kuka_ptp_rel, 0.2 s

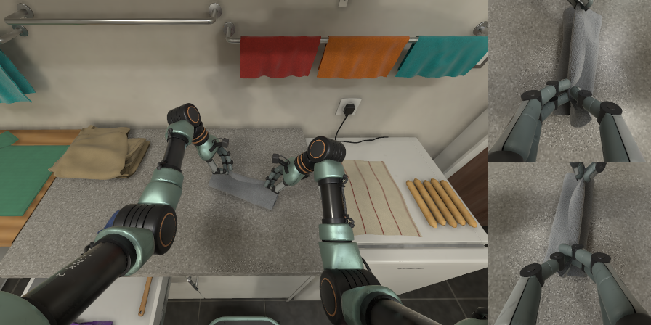R joints 18 -5 94 28 -101 19, 537 -85 230, 14 53 -84, 98 -18 5, 0, tips 0 -5 145, 12 -8 142, -12 7 147. L joints 42 -8 58 23 -102 -9, 599 62 232, -10 -46 -88, -95 31 -6, 0, tips 0 9 146, 12 -7 148, -12 -7 146. Torso joints 840. Base. Head 0 50. Camera 129 0 837, 64 0 -77, 0 -100 0

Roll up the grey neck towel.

R: PTP_REL {A1 -0.12, A2 -0.07, A3 0.25, A4 -0.08, A5 -0.09, A6 0.02}
L: PTP_REL {A1 -0.21, A2 0.00, A3 0.45, A4 0.01, A5 -0.19, A6 0.05}
